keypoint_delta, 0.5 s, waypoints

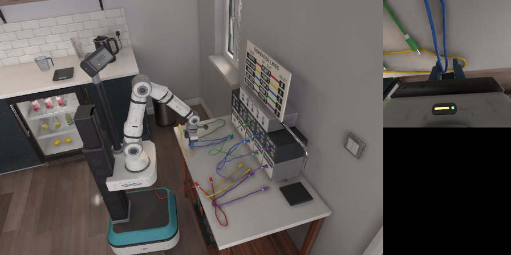R -73 1183 1287, -12 99 -3, 26 0 -97, 28. Base. Camera 1997, -4 63 78, 100 6 0

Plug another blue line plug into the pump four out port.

R515429505526503505528502506 B500500500
